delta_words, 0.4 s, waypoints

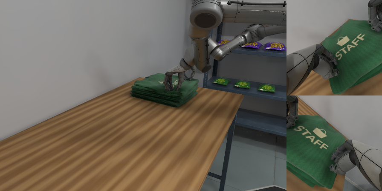R 273 390 1303, 0 100 0, -89 0 45, 13, tips 16 36 134, 25 65 135, 7 65 135, -11 66 131. L 167 391 1117, 0 100 0, 82 0 -57, 14, tips 16 -35 134, 25 -66 135, 7 -66 135, -12 -66 131. Base. Camera 475, 0 36 93, 100 0 0

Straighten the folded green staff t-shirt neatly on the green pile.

R up 4 tipaway 0 open 1t500499501i500499500m500500500r500499500 L up 2 tipaway 0 close 1t500499499i500501500m500501500r500500500 B500500500
